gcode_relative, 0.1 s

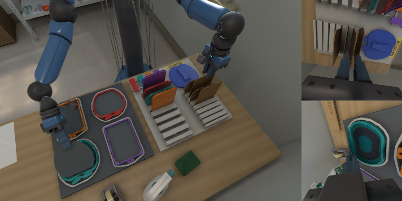R 658 -414 111, 78 11 -62, -61 -8 -78, 2. L 552 212 203, 0 0 -100, -99 -14 0, 16. Base. Camera 901 -142 741, -47 14 -87, 29 96 0

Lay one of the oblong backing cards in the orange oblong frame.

T1 G91 G1 X-0.2 Y-0.1 Z-4.0 A0.0 B0.0 C0.0 S0.0
T2 G91 G1 X0.0 Y-0.1 Z-9.0
